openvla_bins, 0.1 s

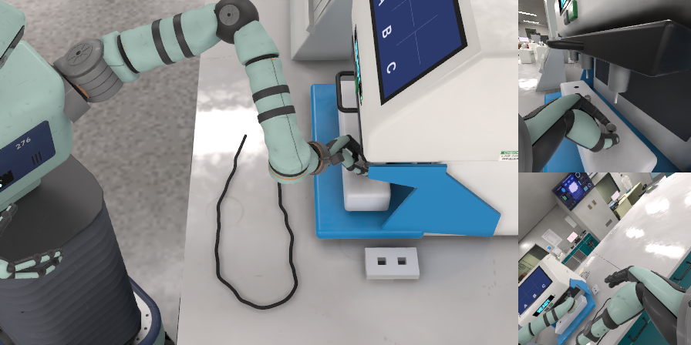R -336 89 1156, 61 -55 56, 72 68 -12, 81, tips 13 -10 103, 18 89 104, 3 90 105. L 216 -14 1567, 76 51 41, -20 78 -59, 7, tips 13 -24 105, 13 -49 105, 5 -36 61. Camera 1364, -3 -60 -80

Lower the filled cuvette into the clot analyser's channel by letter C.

128 128 128 128 128 128 255 128 128 128 128 128 128 128 128 128 128 128 128 128 128 128 15 128 128 128 128 128 128 128 128 128
